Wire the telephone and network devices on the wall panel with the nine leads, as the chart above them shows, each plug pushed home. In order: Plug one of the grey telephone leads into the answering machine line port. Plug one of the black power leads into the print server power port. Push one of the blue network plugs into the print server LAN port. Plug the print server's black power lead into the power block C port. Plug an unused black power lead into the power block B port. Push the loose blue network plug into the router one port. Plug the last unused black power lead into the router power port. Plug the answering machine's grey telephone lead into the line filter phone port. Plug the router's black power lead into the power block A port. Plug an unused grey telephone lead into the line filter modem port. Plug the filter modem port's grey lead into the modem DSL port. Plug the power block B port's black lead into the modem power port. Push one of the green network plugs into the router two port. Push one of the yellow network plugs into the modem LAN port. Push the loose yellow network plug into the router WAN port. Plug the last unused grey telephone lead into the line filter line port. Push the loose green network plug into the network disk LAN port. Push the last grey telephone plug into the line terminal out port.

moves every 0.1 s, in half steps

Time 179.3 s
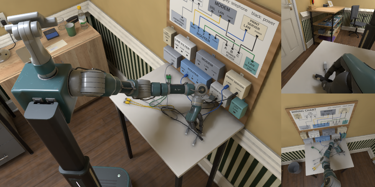C550 R556802438532582453421496438001t516535623i516557624m507545563r490543556l478542551e481750471

R453442524500484500500t501509497i502491497e428518546
R453446535500472500500t501512496i502489496
R455452539500464500500t501514495i502488495
R461458537500462500500t502515494i502486494
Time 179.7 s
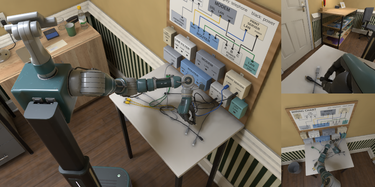C550 R548792446541582461436496423000t516536623i516557624m507545562r490543556l478542551e463755480

R468464536500462500500t502517494i503484493
R474470536501462498500t502515494i503485494
R478474536501462498500t501509497i501491497
R480476537500462500500t500505498i499495498
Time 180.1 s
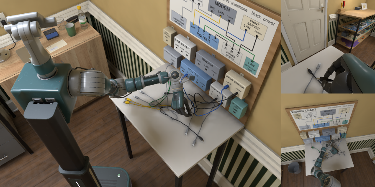C550 R543785455550583475459497409000t516536623i517557624m507545562r490543556l478542551e448758482

R484478539500462500500t501505499e452514489
R488480539500462500500e461522475
R491482538502462501500t501507498i501493498e471528464
R492484540503462499500e478528458
